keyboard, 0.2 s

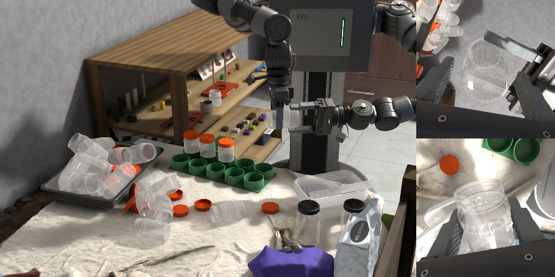R 184 660 1460, 0 100 0, -3 0 100, 54. L 231 656 1462, -100 0 -3, 1 -97 -22, 76. Base. Camera 923, -2 44 90, 100 5 0

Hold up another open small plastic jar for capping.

R> d13 x10 L> a13
